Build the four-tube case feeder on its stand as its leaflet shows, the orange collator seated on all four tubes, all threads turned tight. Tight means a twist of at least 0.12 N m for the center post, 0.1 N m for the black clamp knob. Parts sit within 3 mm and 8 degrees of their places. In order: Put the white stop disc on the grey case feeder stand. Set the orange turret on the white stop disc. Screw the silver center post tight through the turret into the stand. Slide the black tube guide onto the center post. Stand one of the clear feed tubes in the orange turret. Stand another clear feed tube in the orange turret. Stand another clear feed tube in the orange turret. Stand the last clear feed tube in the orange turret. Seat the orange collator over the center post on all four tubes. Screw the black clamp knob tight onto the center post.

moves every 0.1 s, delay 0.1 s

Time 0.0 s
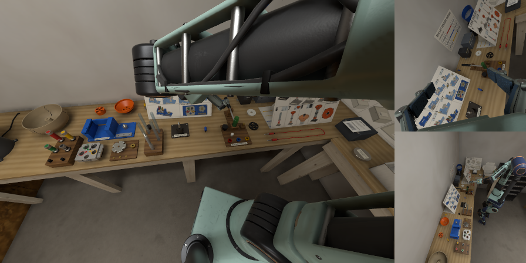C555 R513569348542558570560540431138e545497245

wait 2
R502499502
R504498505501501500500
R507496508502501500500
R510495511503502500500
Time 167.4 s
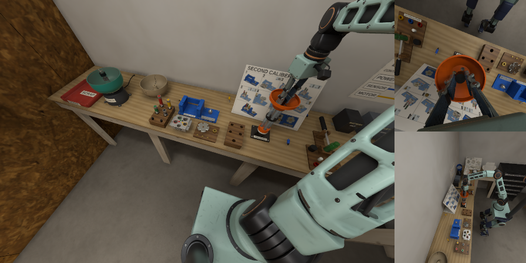C555 R597599363500600500400500491026e575511281

R499500500499550499500e493498503
R499500500500550499500
R499500499500550499500
R499500500499550499500
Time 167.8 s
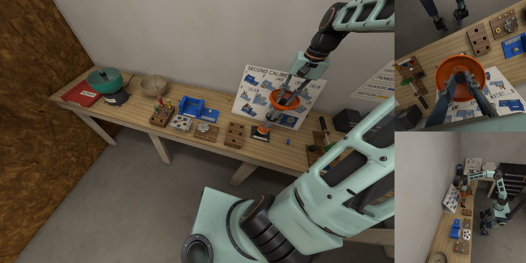C555 R597599363500600500421500561026e571510282

R499500500499550499500
R499500500499550499500
R499500500499549499500
R499500500499549499500
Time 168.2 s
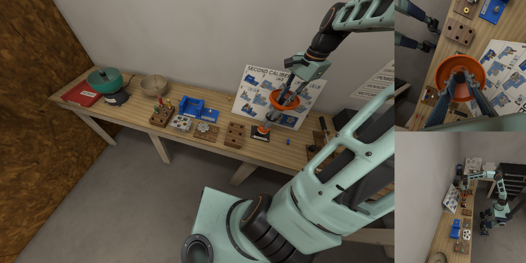C555 R597599363499600500484500599026e567509284

R498500500498549499500e494500504
R499500500498550499500
R499500500499547500500
R499500500499529500500
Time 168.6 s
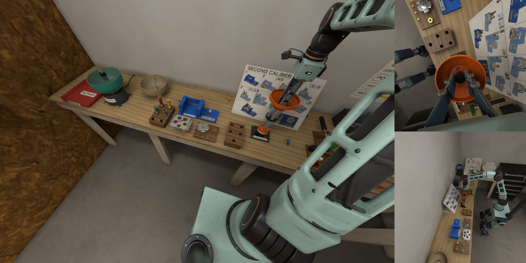C555 R597599363500600500555500584026e564508285

R499500500499511500500
hold
hold
R499500500499501500518
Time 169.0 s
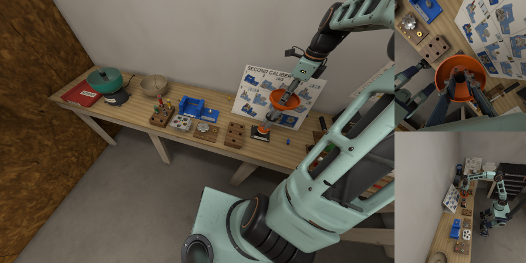C555 R597599363500600500568500573026e564508285

hold
hold
hold
R500498500
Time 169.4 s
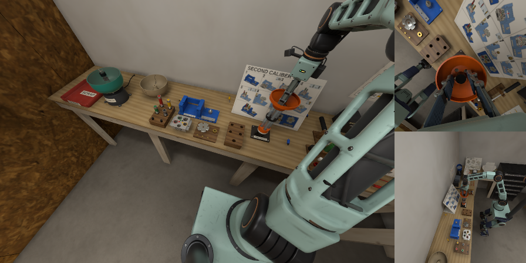C555 R597599363500600499569500573044e564508286

R500487500
R500474499
R499462497
R496457492
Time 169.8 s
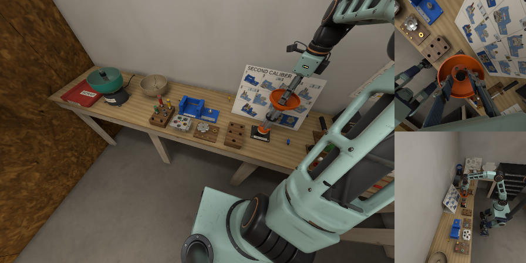C555 R597591363500600499569500573044e562507284

R489466478
R482483463
R479491456
R480494457
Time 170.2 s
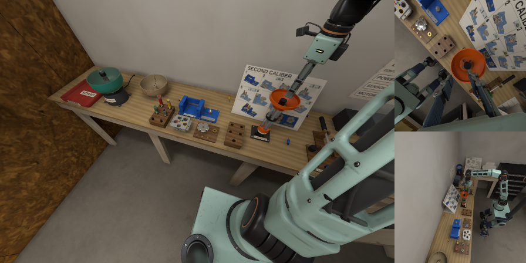C555 R591579352501600500569500573044e553500270

R485497467
R490498478
R495499489
hold
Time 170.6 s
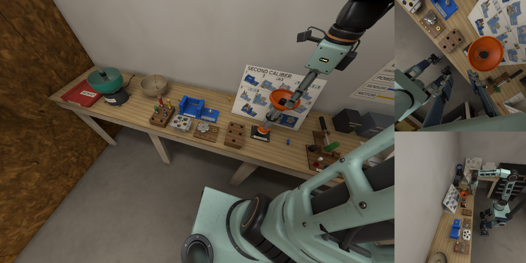C555 R585578339501600500569500573044e547498261

hold
hold
hold
hold
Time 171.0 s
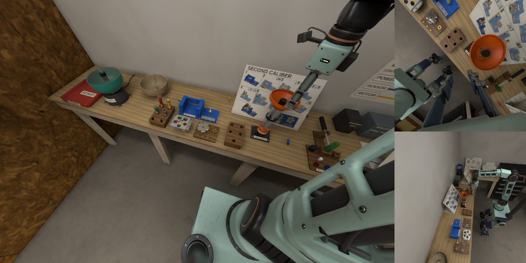C555 R585578339500600499569500573044e547498261

hold
hold
hold
hold
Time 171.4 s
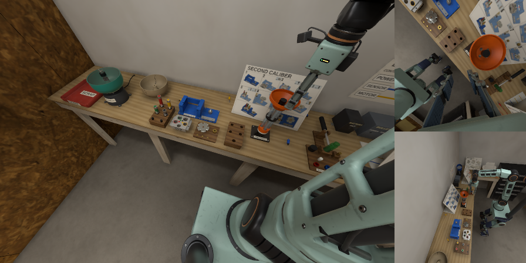C555 R585578339500600499569500573044e547498261

hold
hold
hold
hold
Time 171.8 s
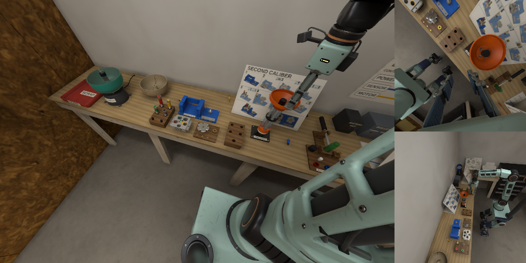C555 R585578339500600499569500573044e547498261

done
